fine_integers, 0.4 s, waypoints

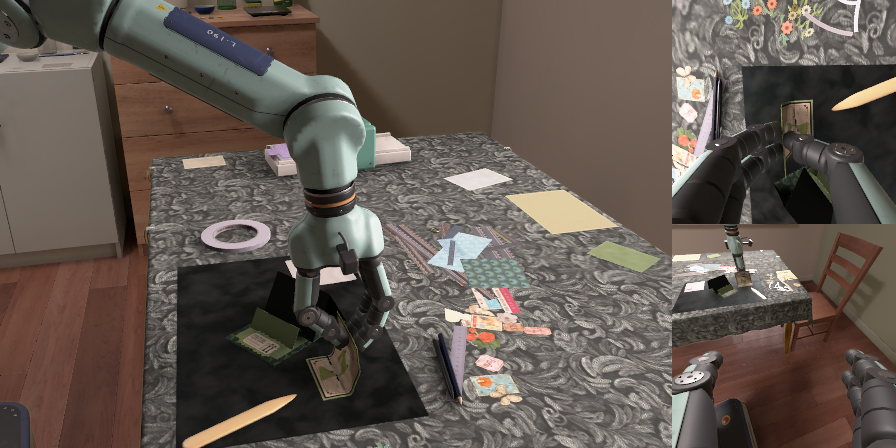R 474 18 237, 38 66 -65, 87 -50 -1, 152, tips 0 -92 177, 15 90 178, -15 90 178. L 565 715 66, 2 10 -99, -12 -99 -10, 0, tips 0 9 176, 15 -10 178, -15 -10 178. Camera 1233 421 549, -84 35 -41, 39 92 -1
47362,1757,23722,-21863,-12536,-10033,15230,0,-9176,17671,1517,9013,17823,-1517,9013,17823,56457,71461,6573,-30352,1916,-164,0,0,903,17595,1517,-1011,17782,-1517,-967,17791

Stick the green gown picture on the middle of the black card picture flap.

47362,1679,23726,-21857,-12529,-10040,15230,0,-9174,17672,1517,9011,17824,-1517,9011,17824,56287,69765,7304,-28781,1840,-251,0,0,130,17267,1517,-475,17561,-1517,-318,17513
